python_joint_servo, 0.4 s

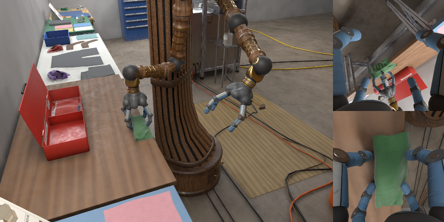R joints 55 -16 46 119 13 -109 -94, -42 -578 872, 2 2 -100, 100 -2 2, 102, tips 0 -60 179, 62 0 180, 0 61 179, -61 0 179. L joints -49 60 -34 26 65 -74 -170, 406 -546 991, -44 -40 -81, 70 -72 -2, 160, tips 0 89 179, 90 0 179, 0 -90 179, -90 0 179. Torso joints 530. Base. Camera 643 -1505 1599, -41 76 -51, 89 46 -3
right.servo_j([0.957, -0.281, 0.803, 2.081, 0.235, -1.901, -1.647])
right.gripper.move(0.102)
right.move_thumb(0.000, -0.060, 0.179)
right.move_index(0.062, 0.000, 0.180)
right.move_middle(0.000, 0.061, 0.179)
right.move_ring(-0.061, 0.000, 0.179)
left.servo_j([-0.856, 1.046, -0.589, 0.452, 1.136, -1.300, -2.964])
left.gripper.move(0.160)
left.move_thumb(0.000, 0.089, 0.179)
left.move_index(0.090, 0.000, 0.179)
left.move_middle(0.000, -0.090, 0.179)
left.move_ring(-0.090, 0.000, 0.179)
torso.move(0.530)
base.move(0.000, 0.000, 0.000)

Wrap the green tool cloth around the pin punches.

right.servo_j([1.000, -0.283, 0.768, 2.088, 0.231, -1.901, -1.731])
right.move_index(0.060, -0.001, 0.179)
right.move_ring(-0.060, 0.000, 0.179)
left.servo_j([-0.856, 1.045, -0.589, 0.454, 1.136, -1.300, -2.964])
left.gripper.move(0.159)
left.move_thumb(0.000, 0.090, 0.179)
left.move_index(0.090, 0.000, 0.178)
left.move_middle(0.000, -0.089, 0.178)
left.move_ring(-0.090, 0.000, 0.178)
